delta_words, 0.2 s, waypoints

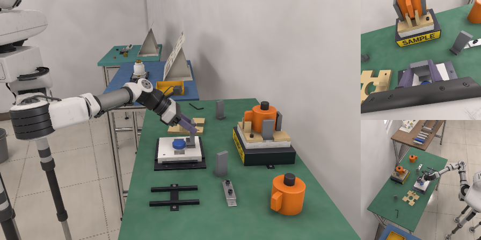R 28 454 952, 76 65 2, 3 0 -100, 35. Base. Camera 559, -1 41 91, 100 4 0

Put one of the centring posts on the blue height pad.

R right 2 down 7 away 2 tipaway 0 close 10 B500500500
